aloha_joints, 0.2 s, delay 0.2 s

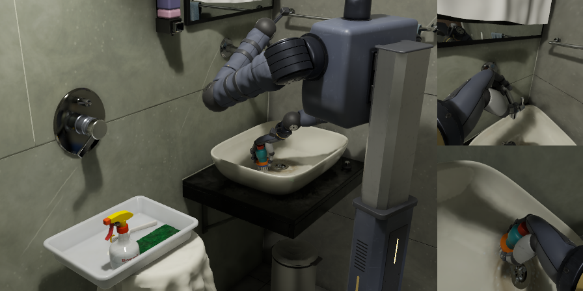R joints 32 29 -67 81 15 -40 49, 542 -103 773, 3 7 -100, 96 28 5, 47, tips 13 14 125, 21 74 125, 4 78 125, -12 73 121, -28 75 109. L joints 58 6 -53 103 20 -74 80, 573 -138 1213, 22 -64 -74, -97 -3 -26, 20, tips 15 -23 124, 16 -72 126, 6 -43 74, -10 -40 66, -22 -39 59. Torso joints 811. Base. Camera -911 1148 1622, 75 -54 -38, -58 -81 0
[1.021, 0.102, -0.921, 1.799, 0.352, -1.289, 1.392, 0.21, 0.015, -0.023, 0.124, 0.016, -0.072, 0.126, 0.006, -0.043, 0.074, -0.010, -0.040, 0.066, -0.022, -0.039, 0.059, 0.566, 0.510, -1.173, 1.410, 0.270, -0.702, 0.860, 0.49, 0.013, 0.014, 0.125, 0.021, 0.074, 0.125, 0.004, 0.078, 0.125, -0.012, 0.073, 0.121, -0.028, 0.075, 0.109, 0.811, 0.000, 0.000, 0.000]

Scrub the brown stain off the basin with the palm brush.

[1.021, 0.103, -0.921, 1.799, 0.353, -1.288, 1.391, 0.20, 0.015, -0.023, 0.124, 0.015, -0.071, 0.126, 0.006, -0.043, 0.074, -0.010, -0.040, 0.066, -0.021, -0.039, 0.059, 0.521, 0.560, -1.143, 1.398, 0.315, -0.513, 0.871, 0.51, 0.013, 0.013, 0.124, 0.021, 0.076, 0.125, 0.004, 0.080, 0.125, -0.012, 0.074, 0.122, -0.028, 0.077, 0.109, 0.811, 0.000, 0.000, 0.000]
